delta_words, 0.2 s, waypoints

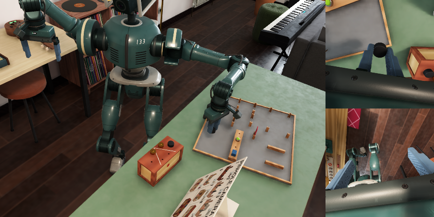R -425 581 947, 0 100 0, -99 0 11, 110. L 273 829 843, 0 100 0, -78 1 -62, 25. Base. Camera 976, 5 65 76, 100 -7 0

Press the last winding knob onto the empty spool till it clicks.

R right 0 tipaway 0 L left 48 near 29 tipaway 0 close 25
